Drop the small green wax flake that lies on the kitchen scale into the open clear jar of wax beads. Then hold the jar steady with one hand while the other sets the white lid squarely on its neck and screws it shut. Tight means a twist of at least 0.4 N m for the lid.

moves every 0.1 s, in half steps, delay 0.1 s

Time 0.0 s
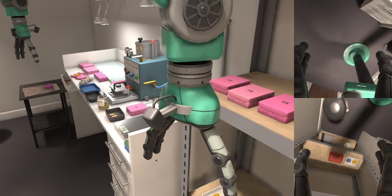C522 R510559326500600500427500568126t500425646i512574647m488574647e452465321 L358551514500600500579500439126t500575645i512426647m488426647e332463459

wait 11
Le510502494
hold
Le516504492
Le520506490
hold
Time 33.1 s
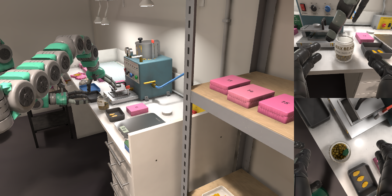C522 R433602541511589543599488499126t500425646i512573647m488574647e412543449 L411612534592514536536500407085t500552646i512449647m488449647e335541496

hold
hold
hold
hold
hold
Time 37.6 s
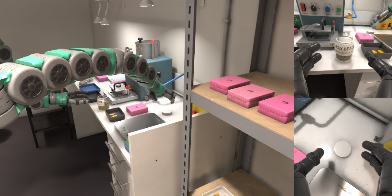C522 R514610514539574554588488454074t500454646i512545647m488545647e452538427 L411612534592514536536500407085t500552646i512449647m488449647e335541496

hold
hold
hold
hold
hold
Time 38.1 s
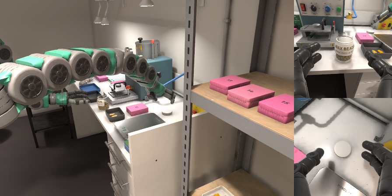C522 R514610514539574554588488454074t500454646i512545647m488545647e452538427 L411612534592514536536500407085t500552646i512449647m488449647e335541496

hold
hold
R507520507t500501500i500498500m500499500 L519514505t500499500i500501500m500501500
R513542518t500502500 L539528509t500498500
R518558524t500506500i500496500m500496500 L555534513t500491499i500506500m500506500
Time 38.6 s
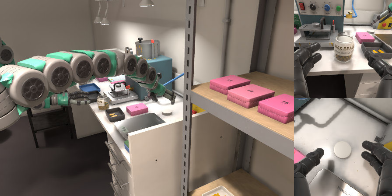C522 R515612515539574555588488454073t500454646i512544647m488545647e452540427 L413614534592515535536500407085t500551646i512449647m488449647e336542496

R518562524t500501500i500499500m500499500 L563532518t500500499i500500499m500500499
R513550518t500504500i500496500m500496500 L558528518t500493500i500506500m500506500
R506538510t500499500i500501500m500499500 L548520517t500503500i500499500m500500499
R503530505i500501500 L537508515i500500501m500500501
R503518501t500499500i500501500 L527504509i500499500m500498500
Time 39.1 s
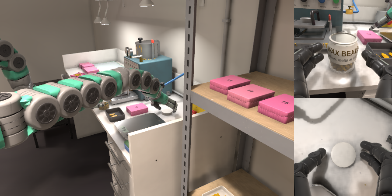C522 R518625520538575554588488454067t500458646i512541647m488542647e455560431 L428621539593514535536500407076t500547646i512453647m488453646e347551498

R500512500 L515502505m500499500
hold
hold
hold
hold
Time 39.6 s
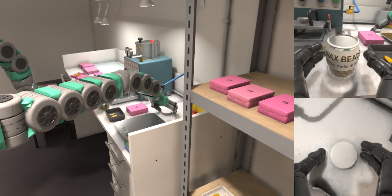C522 R518627520539574555588488454067t500457646i512542647m488542647e455563431 L431621540592514536536500407080t500549646i512452647m488452647e349552498

hold
hold
hold
hold
Rt500499500
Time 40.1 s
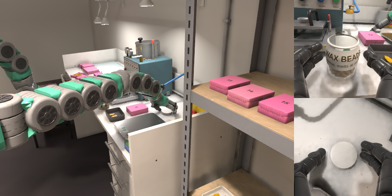C522 R518627520538574555588489454067t500457646i512542647m488542647e455563431 L430621540592514536536500407080t500549646i512452647m488452646e349552498

hold
hold
hold
hold
R499502498t500504500i500496500m500496500 Lt500495500i500504500m500505500
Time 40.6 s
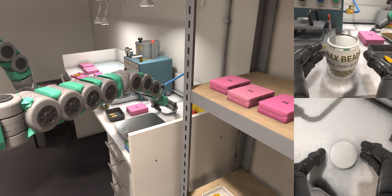C522 R518627520538574555588489454068t500457646i512542647m488542647e455563431 L430621540592514536536500407080t500549646i512452647m488452646e349552498

Rt500505500i500495500m500495500 Li500505500
Ri500495500m500495500 Li500505500m500505500
Rt500505500i500495500m500495500 Lt500497500i500505500m500505500
Rt500505500i500495500m500495500 Li500505500m500505500
Rt500505500i500495500m500495500 Lt500496500i500505500m500505500
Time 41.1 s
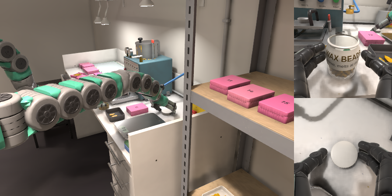C522 R517627520538574555588489454058t500461646i512536647m488536647e455562431 L430621540592514536536500407068t500544646i512458647m488458646e349552498

R502500499t500505500i500495500m500495500 Lt500495500i500505500m500505500
Rt500505500i500495500m500495500 Lt500495500i500505500m500505500
Rt500505500i500495500m500494500 Lt500495500i500505500m500505500
Rt500500499i500495500m500500499 Lt500499500i500501500m500501500
Ri500495500 Lt500488498i500508499m500508499
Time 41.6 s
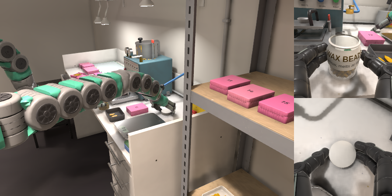C522 R517627520538574555588489454048t500465646i512529647m488531647e455562431 L430621540592514536536500407059t500540646i512464647m488463647e349552498

Ri500495500 Lt500476495i500517497m500517497
Ri500495500 Lt500468490i500524494m500524494
Rt500500501i500495500 Lt500469491
Ri500495500m500500501 Lt500468490i500526493m500526493
Ri500495500 Lm500526494
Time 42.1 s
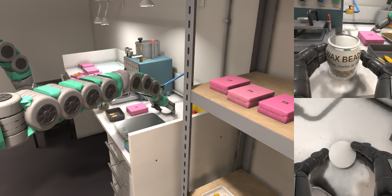C522 R518627520538574555588489454046t500464645i512522647m488532646e455562431 L431621540592514536536500407056t500537645i512465647m488464646e349552498

Ri500499500
Rt500504499i500498499m500497499
Rt500507499i500496498m500495499
Rt500510498i500493497m500492498
Ri500493498m500493499
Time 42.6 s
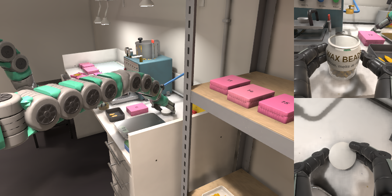C522 R518627520538574554588488454042t500466645i512519646m488531646e455562431 L430621540592514536536500407056t500537645i512465646m488464646e349552498

hold
Ri500493498
Rm500493499
hold
hold
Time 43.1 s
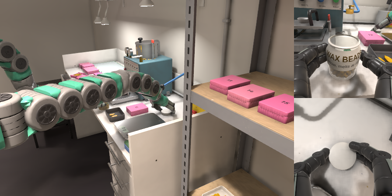C522 R518627520539574554588488454042t500466645i512519646m488531646e455562431 L430621540592514536536500407056t500537645i512465646m488464646e349552498

hold
hold
hold
hold
hold
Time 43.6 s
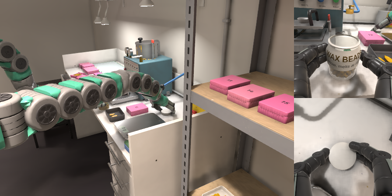C522 R518627520539574554588488454042t500466645i512519646m488531646e455562431 L430621540592514536536500407056t500537645i512465646m488464646e349552498

R500498500
R499490498
R499482498
R496476498
R493474497
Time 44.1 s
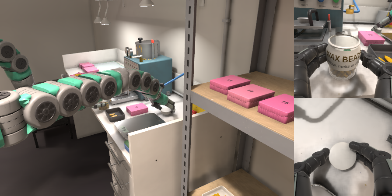C522 R517624519539574555588488454042t500466645i512519646m488531646e454558431 L430621540592514536536500407056t500537645i512465646m488464646e349552498

R485472498
R477470500
R472464504
R471466502
R481484500
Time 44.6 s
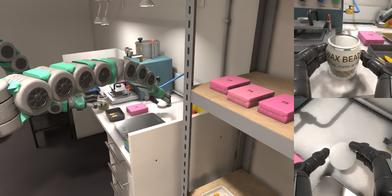C522 R512616520539574555588488454042t500466645i512519646m488531646e451548431 L430621540592514536536500407056t500537645i512465646m488464646e349552498

hold
hold
hold
hold
hold
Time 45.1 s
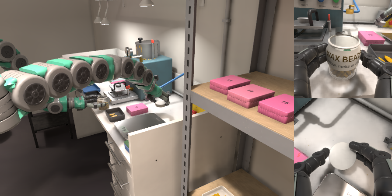C522 R511615520539574554588488454042t500466645i512519646m488531646e450545431 L430621540592514536536500407056t500537645i512465646m488464646e349552498

hold
hold
hold
hold
hold
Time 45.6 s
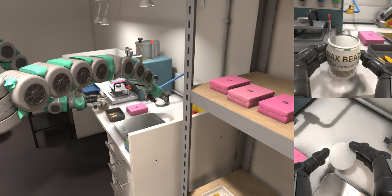C522 R511615520539574554588488454042t500466645i512519646m488531646e450545431 L430621540592514536536500407056t500537645i512465646m488464646e349552498

hold
hold
hold
hold
hold
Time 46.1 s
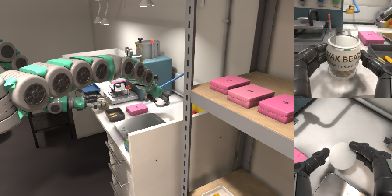C522 R511615520539574554588488454042t500466645i512519646m488531646e450545431 L430621540592514536536500407056t500537645i512465646m488464646e349552498

hold
hold
hold
hold
hold
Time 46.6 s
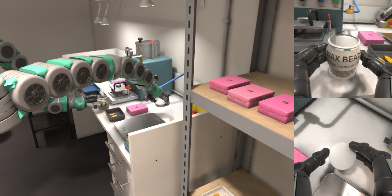C522 R511615520539574554588488454042t500466645i512519646m488531646e450545431 L430621540592514536536500407056t500537645i512465646m488464646e349552498

hold
hold
hold
hold
hold
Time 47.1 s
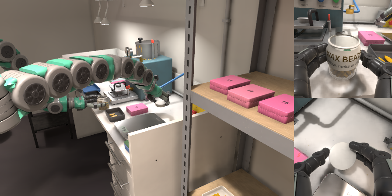C522 R511615520539574554588488454042t500466645i512519646m488531646e450545431 L430621540592514536536500407056t500537645i512465646m488464646e349552498

hold
hold
hold
hold
hold
